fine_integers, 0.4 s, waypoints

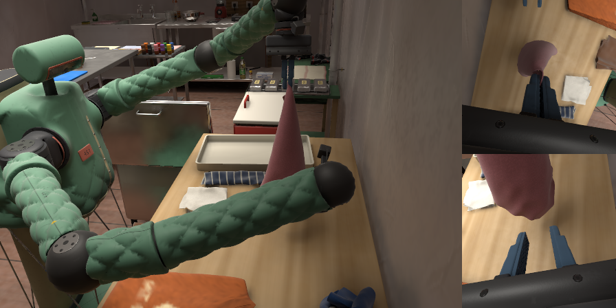R 889 -389 227, -13 75 -65, 99 17 0, 31. L 845 -212 457, -1 -24 -97, -100 1 0, 2. Base. Camera 799 -1165 746, -10 88 -46, 99 9 -4
88908,-38888,22715,-15403,-18179,-7106,3083,84485,-21169,45672,20797,-20993,2522,187,0,0,0

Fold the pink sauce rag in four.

88891,-38877,22734,-15403,-18181,-7106,3083,84465,-21157,45697,20797,-20986,2522,47,1,0,0
